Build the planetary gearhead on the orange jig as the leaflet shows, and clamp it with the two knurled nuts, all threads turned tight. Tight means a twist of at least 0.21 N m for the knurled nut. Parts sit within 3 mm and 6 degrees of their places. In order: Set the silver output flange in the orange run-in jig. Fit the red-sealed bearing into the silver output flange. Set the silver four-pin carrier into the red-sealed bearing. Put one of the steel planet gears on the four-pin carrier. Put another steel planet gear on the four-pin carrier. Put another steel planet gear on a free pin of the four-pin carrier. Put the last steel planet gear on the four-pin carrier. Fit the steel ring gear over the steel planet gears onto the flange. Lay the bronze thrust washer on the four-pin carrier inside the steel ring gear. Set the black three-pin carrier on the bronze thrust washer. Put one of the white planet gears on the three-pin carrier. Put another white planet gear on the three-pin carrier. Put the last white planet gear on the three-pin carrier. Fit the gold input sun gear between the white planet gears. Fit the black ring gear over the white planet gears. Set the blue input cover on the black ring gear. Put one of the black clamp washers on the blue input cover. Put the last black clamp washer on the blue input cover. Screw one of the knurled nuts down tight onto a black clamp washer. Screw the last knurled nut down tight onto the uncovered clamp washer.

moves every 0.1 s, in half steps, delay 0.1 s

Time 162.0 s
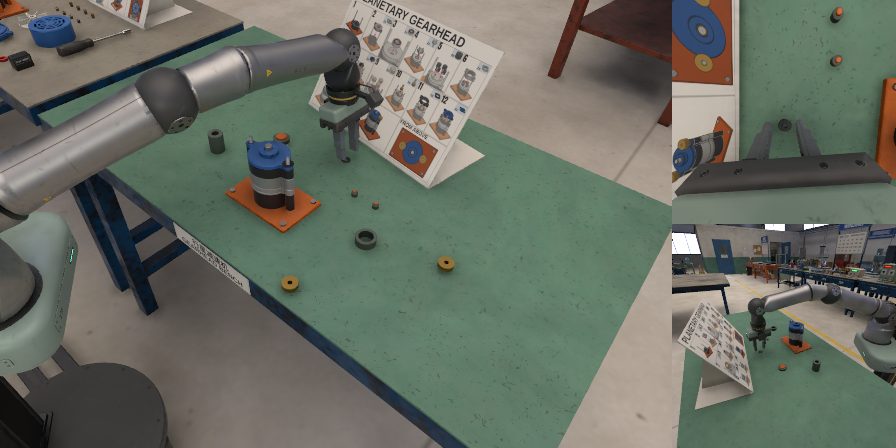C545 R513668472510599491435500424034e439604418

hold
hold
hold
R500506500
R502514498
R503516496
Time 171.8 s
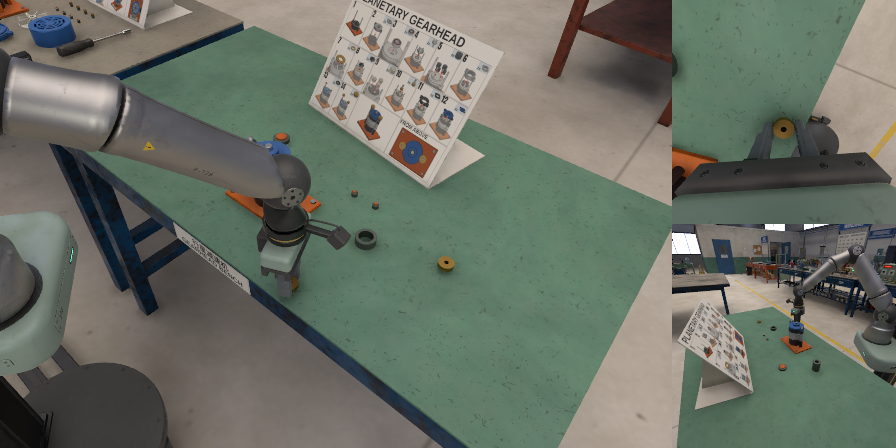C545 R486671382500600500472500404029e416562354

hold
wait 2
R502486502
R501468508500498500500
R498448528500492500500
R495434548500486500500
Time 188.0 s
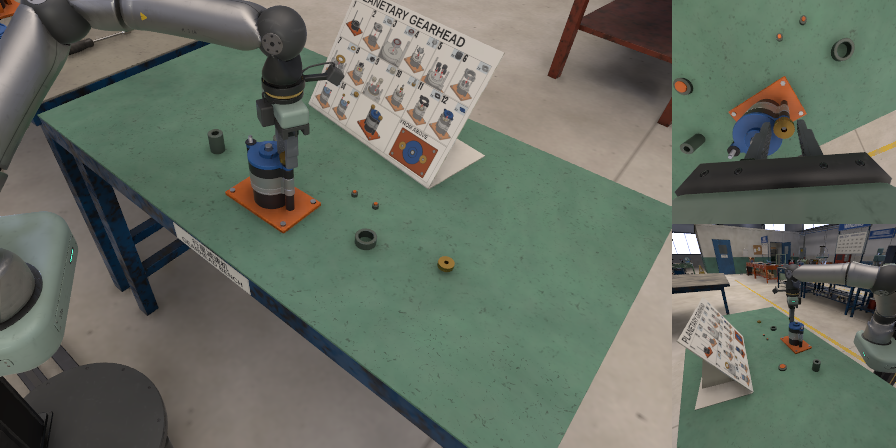C545 R483640430500600500558500419037e394580446

R500498498500386500500e496464471
R500500500500384500500
R500500500500384500500
R500500498500386500500e499468467
R500500500500386500500
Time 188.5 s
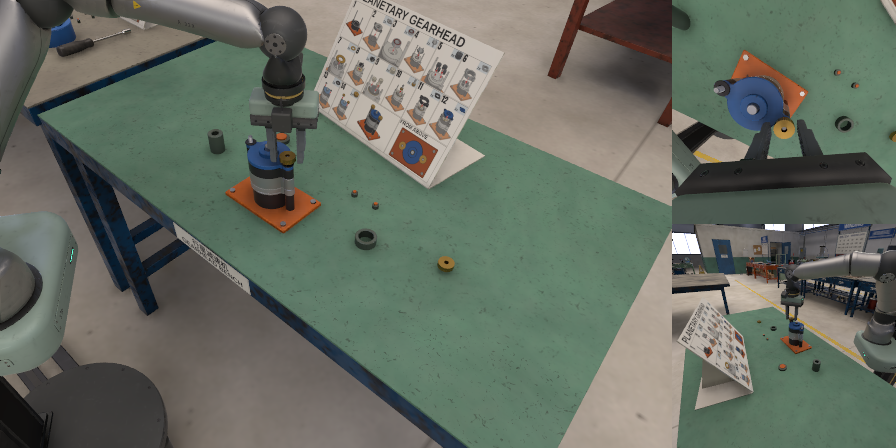C545 R484640430500600500599500515037e394570437

R500500502500386500500
R500498500500386500500e503474466
R500498498500386500500
R500500500500384500500
R500500500500384500500e505480468
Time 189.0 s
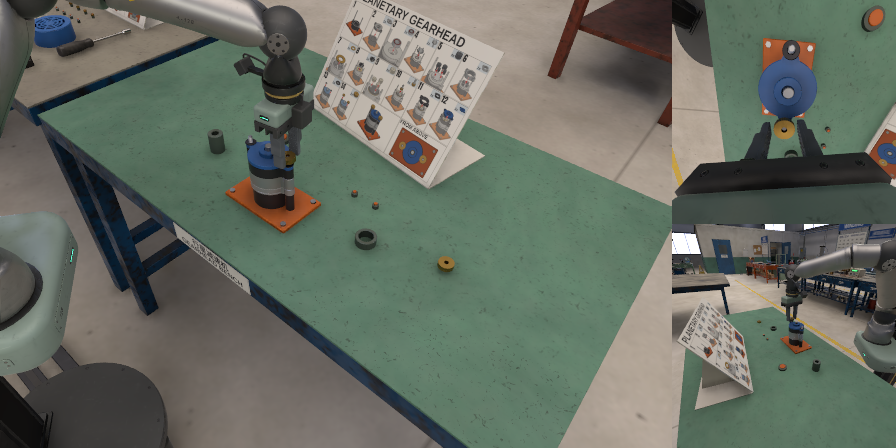C545 R484640430500600500531500595037e395562427

R500500500500386500500
R502500500500386500500
R500500498500386500500e509486469
R500500502500384500500
R500500502500384500500
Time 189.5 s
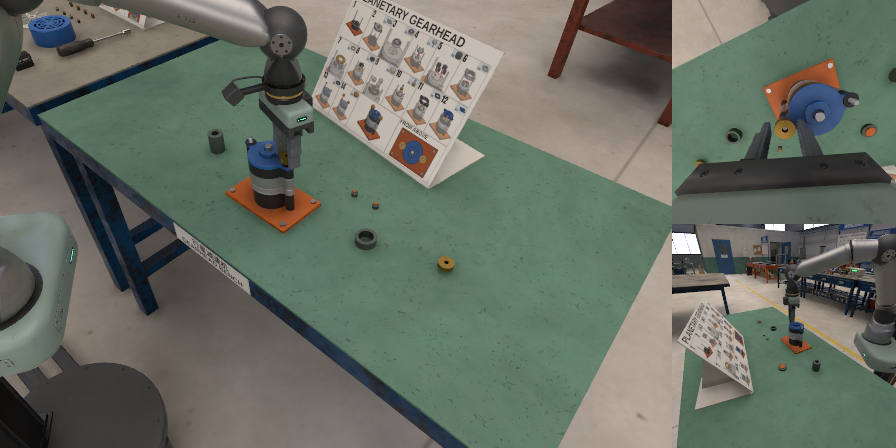C545 R484640430500600500429500570037e397558418

R500498500500386500500e508490475
R500500500500386500500
R500500500500386500500
R500500498500386500500
R500500502500386500500e507494481
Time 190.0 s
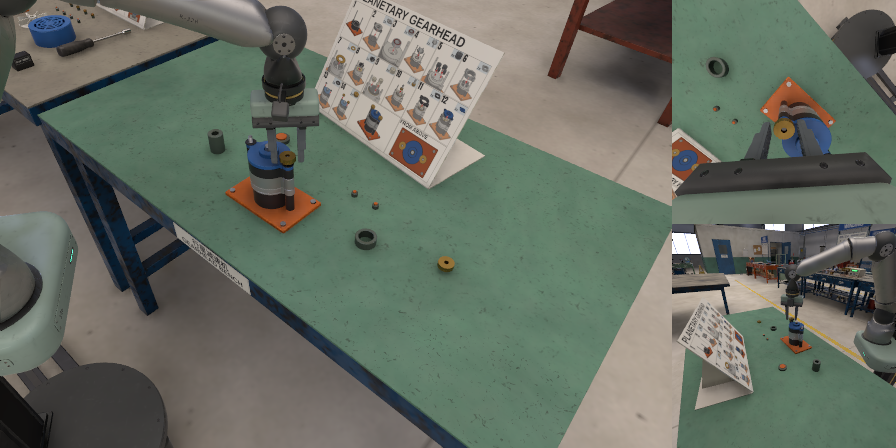C545 R484640430500600500405500469037e399555410

R500500500500384500500
R500500500500384500500
R500500498500386500500
R500500502500386500500e505498483
R500500500500392500463
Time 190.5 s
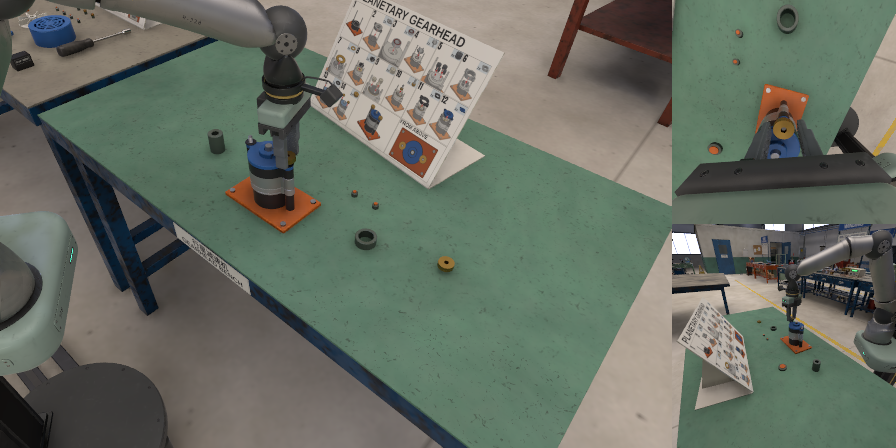C545 R484640430500600500485500401037e401554405

R500500500500434500500
R500500500500486500500
R500500500500546500500
R500500500500594500500
R500500500500612500500e490504523
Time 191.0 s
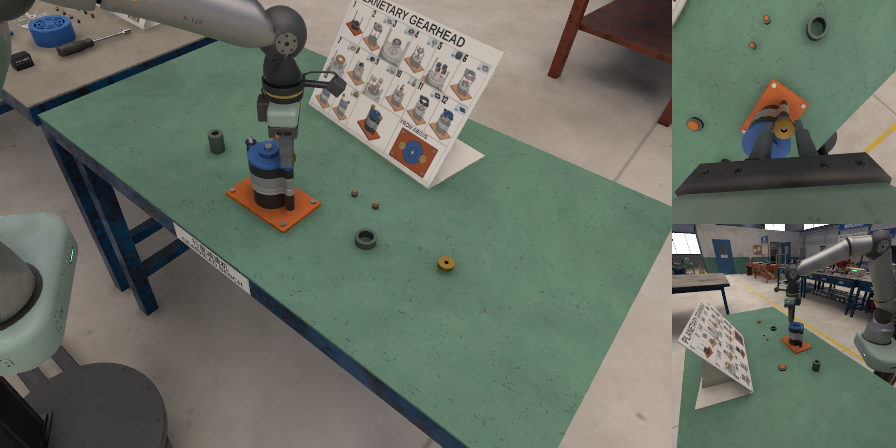C545 R484640430500600500489500401029e401554404

R500500500500614500500
R500500500500616500500
R500500500500616498500
R500500500500614498500e490506527
R500500500500614500500
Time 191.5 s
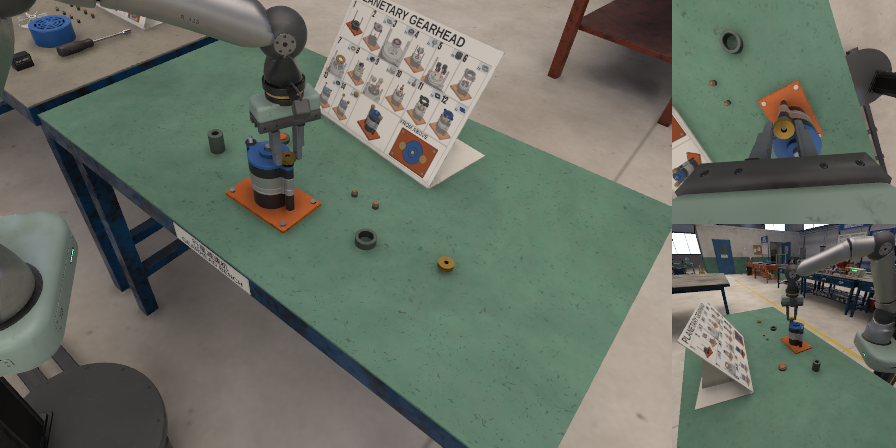C545 R484640430500600500403500475029e399556411

R500500500500616500500
R500500500500616500500e492508529
R500500500500614500500
R500500500500616500500
R500500498500616500500e491514533
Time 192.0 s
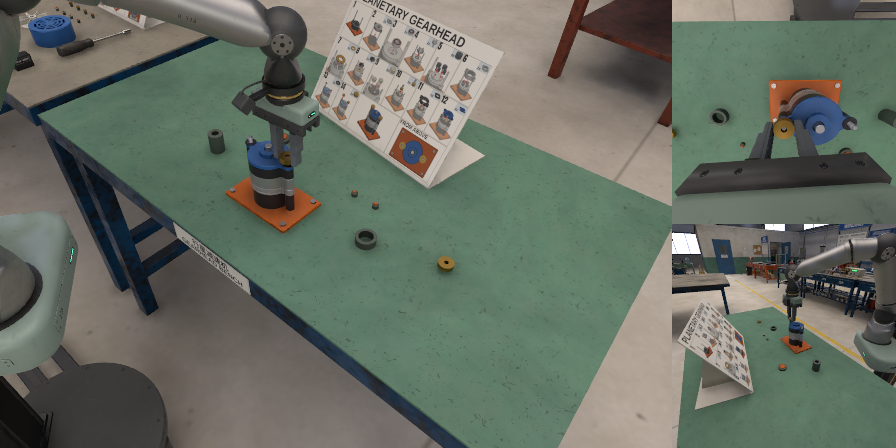C545 R484640430500600500435500576029e397558418

R500500498500614500500
R500500498500614500500
R500500498500616500500e493520535
R500500500500616500500
R500500500500616500500
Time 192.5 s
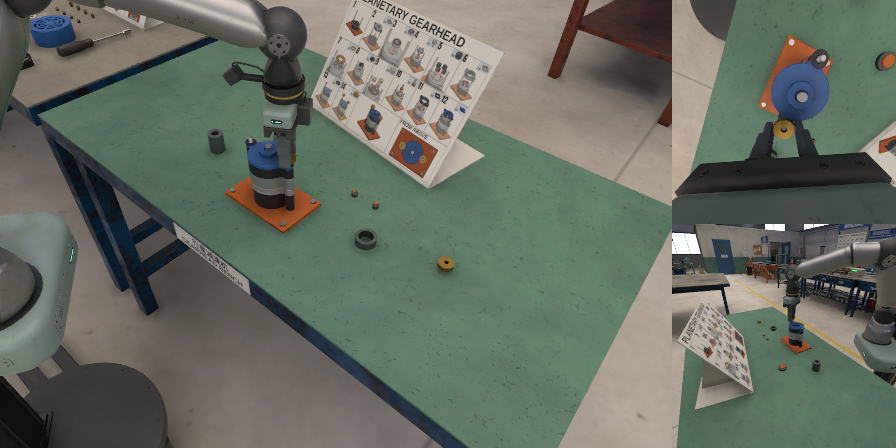C545 R484640430500600500538500592029e395563428

R500500500500614500500e494526538
R500500500500614500500
R500500500500616500500
R500500500500616500500e498532538
R500500500500614500500
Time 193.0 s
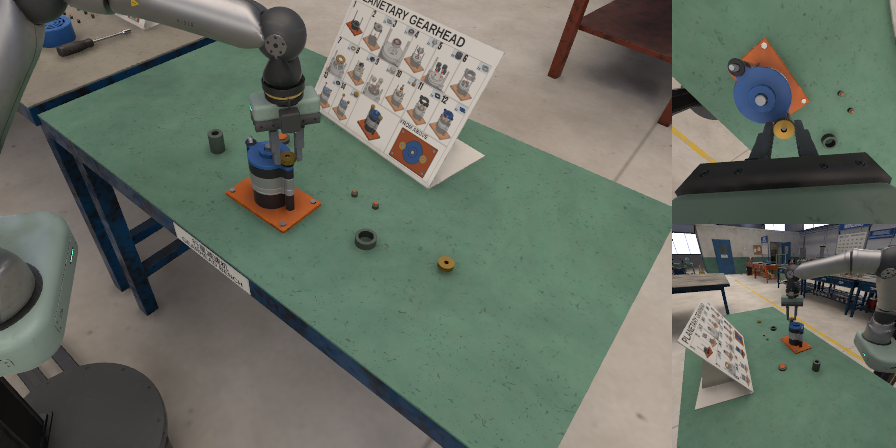C545 R484640430500600501600500507029e394570438

R500500500500614500500
R500500500500616502500e503538533
R500500500500614502500
R500500500500614500500
R500500500500616500500e504540529
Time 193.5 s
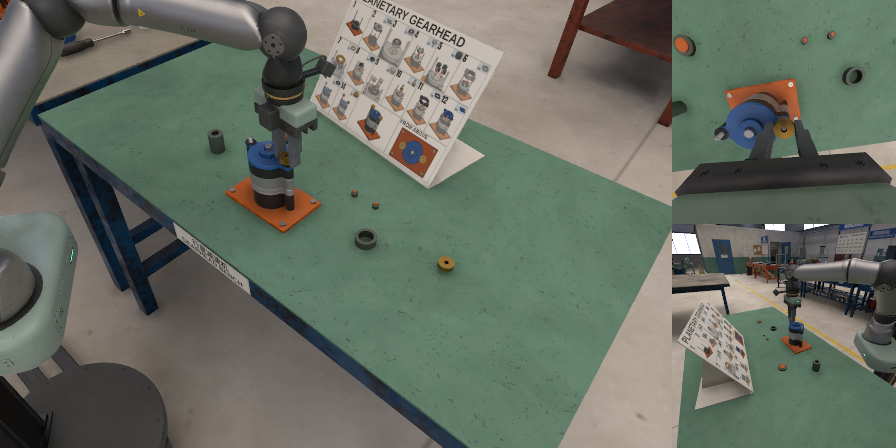C545 R484640430500600501552500415029e394580446

R500500500500616500500
R500500500498608500500
R500500500498566500500
hold
R500500500500502500500
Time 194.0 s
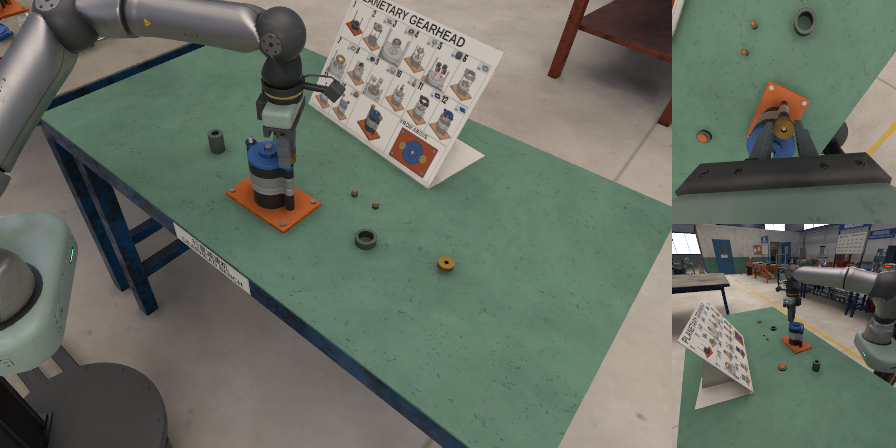C545 R484640430500600500481500402029e395587451

hold
R500500500500500500510
R500500500500500500508
hold
hold
R500500500500492500500e502504502
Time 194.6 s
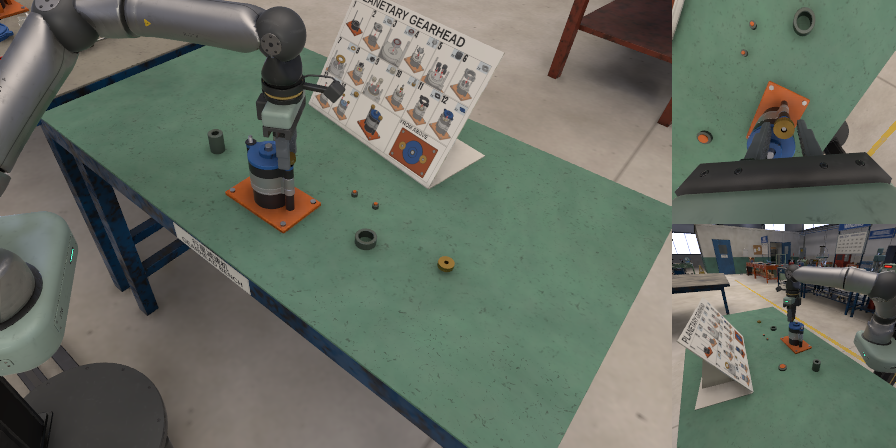C545 R484640430501600500481500402037e395587451

R500500500500452500500e499490494
R500500500500408500500
R498498500500388500500e495466477
R500500500500386500500
R500500500500386500500
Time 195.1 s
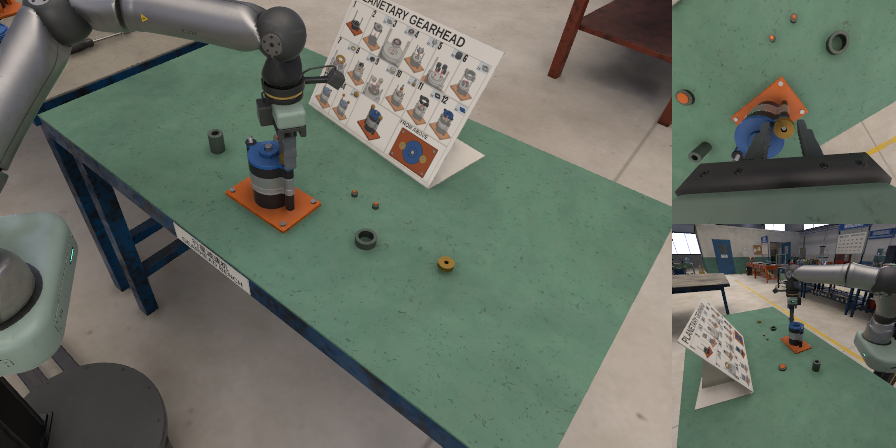C545 R483640430500600500549500413037e394580446

R500498498500386500500e496464473
R500500500500386500500
R500500500500386500500
R500498498500384498500e499466465
R500500500500384500500
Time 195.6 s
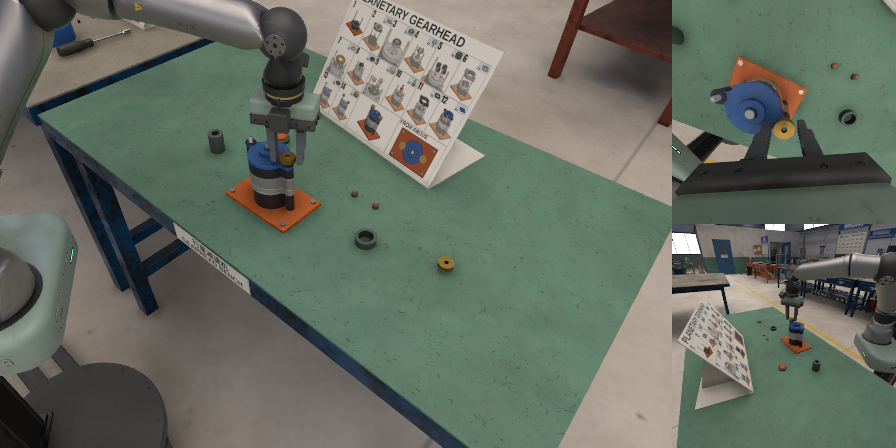C545 R483640430500600500600500492037e394572439

R500500500500386500500
R500500500500386500500e503474466
R500500500500386500500
R500500500500386500500
R500498498500386500500e505478466
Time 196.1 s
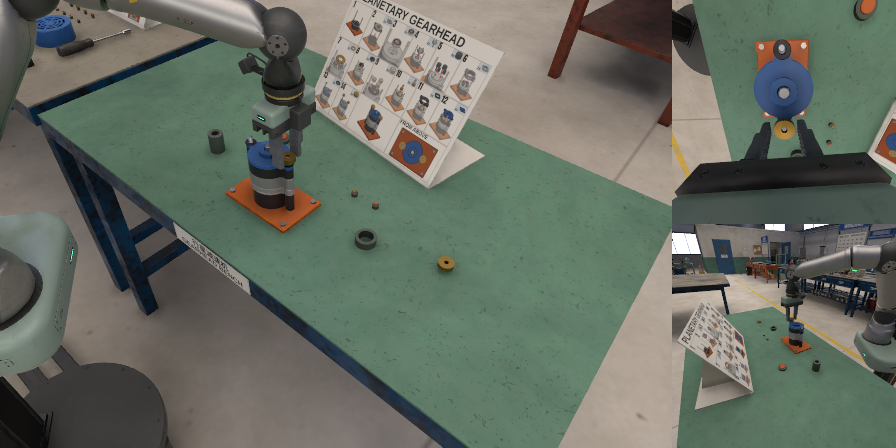C545 R484640430500600500542500591037e395562427

R500500500500386500500
R502500502500386500500
R500498498500384500500e506486471
R500500500500386500500
R500502502500386500500
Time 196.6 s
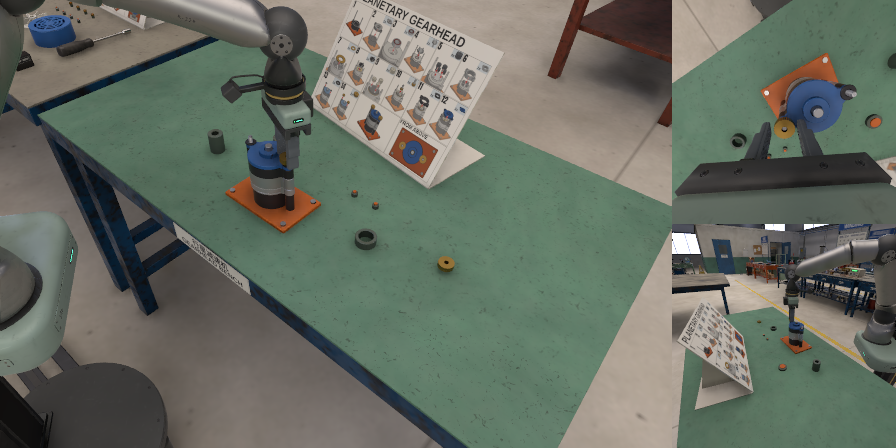C545 R484640430500600500438500579037e397558419

R500500500500386500500
R500500500500386500500e506492477
R500498500500384500500
R500500500500384500500
R500500500500386500500
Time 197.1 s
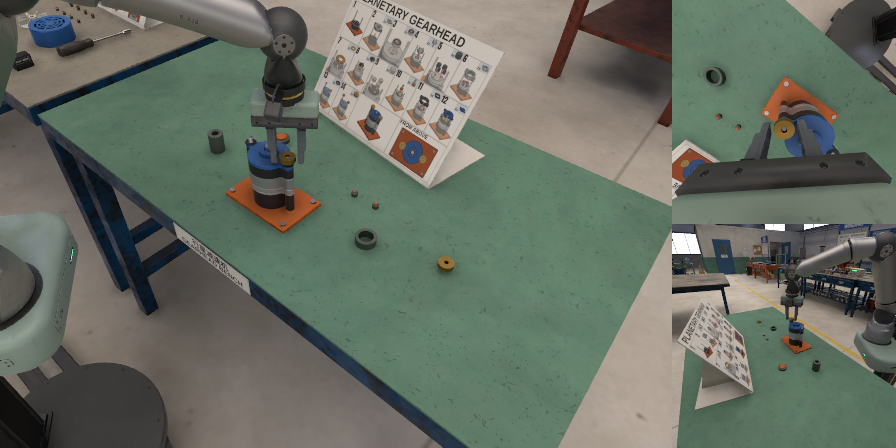C545 R484640430500600500402500481037e399556411

R500500500500386500500e505494481
R500500500500386500500
R500500502500386500500
R500500500500386500500
R500500500500392500463
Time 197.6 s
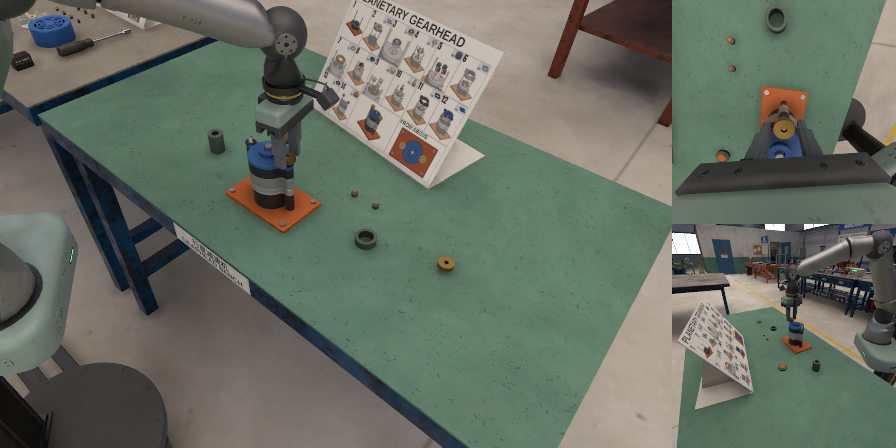C545 R484640430500600499473499404037e401554404

R500500500500434500500
R500500500502478500500
hold
R500500500500508500500e497502508
R500500500500550500500e493502517
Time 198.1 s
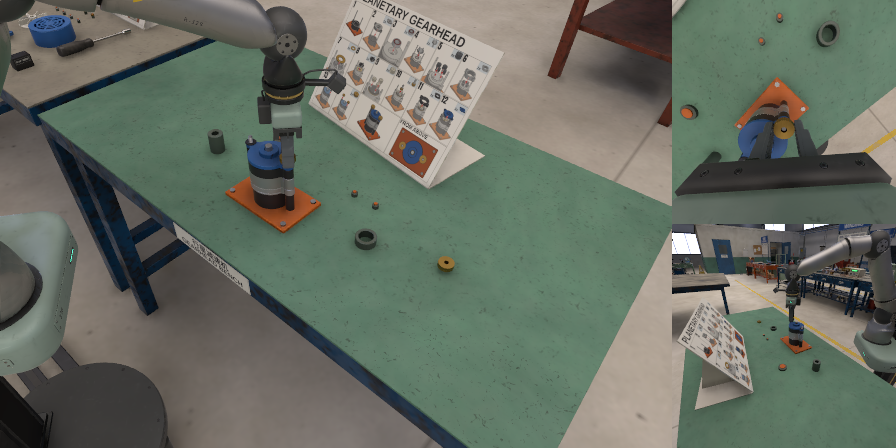C545 R484640430500600500512500401029e402554403

R500500500500594500500
R500500500500612500500
R500500500500614500500
R500500500500614500500e492506525
R500500500500616500500
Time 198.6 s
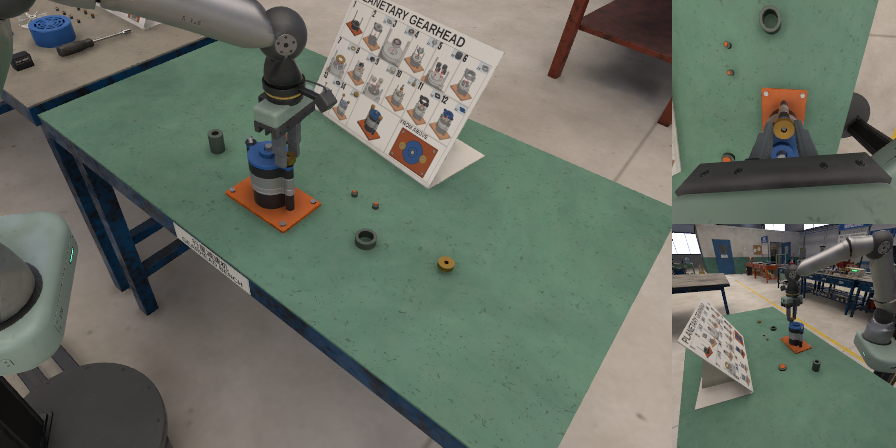C545 R484640430500600500429500429029e400555409

R500500500500616500500
R500500500500616500500
R500500500500614500500e491510531
R500500500500614500500
R500500500500616500500
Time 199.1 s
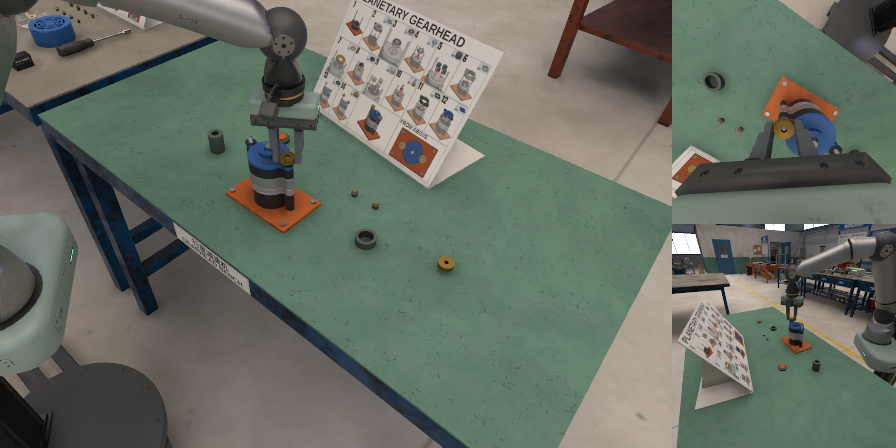C545 R484640430500600500405500532029e398557416

R500500500500616500500
R500500500500616500500e493516533
R500500498500616500500
R500500498500614500500
R500500498500614502500e494520538
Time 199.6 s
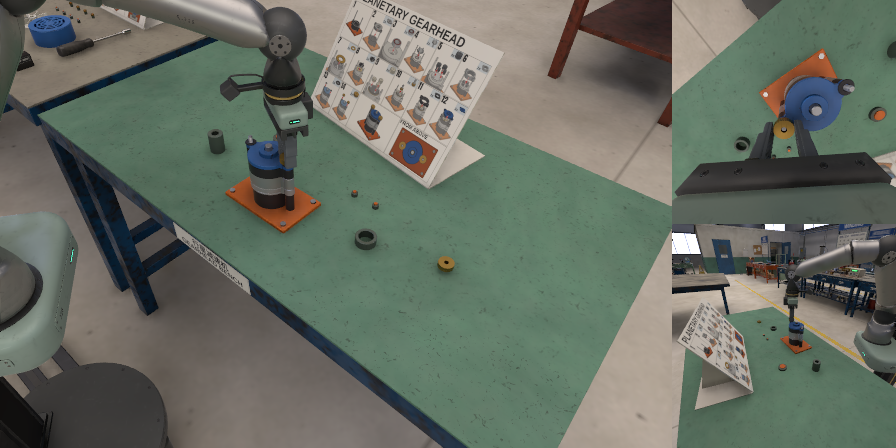C545 R484640430500600500486500599029e395561424

R500500498500616500500
R500500498500616500500
R500500498500616500500e494526538
R500500498498614500500
R500500500498614500500
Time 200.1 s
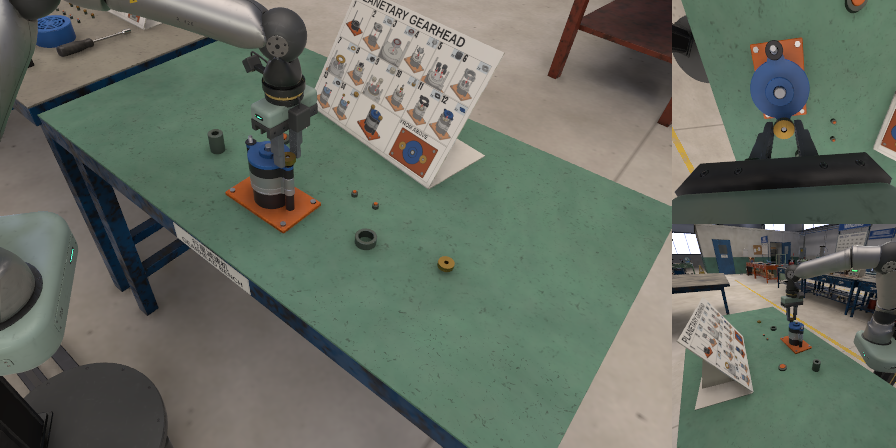C545 R484640430500600501582500557029e394567434

R500500500500616500500e499534536
R500500500500616500500
R500500500500616500500
R500500500500616500500e503538535
R500500500500606500500
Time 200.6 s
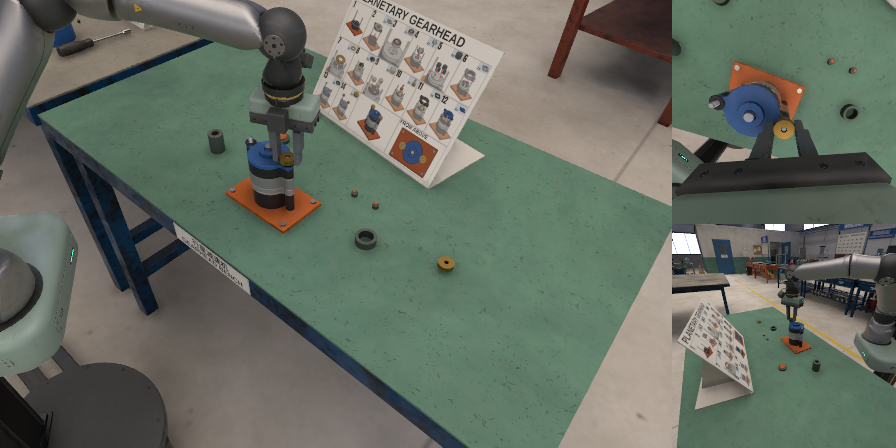C545 R484640430500600500588500452029e394577444

R500500500500566500500
hold
R500500500500504500500
hold
R500500500500508500500
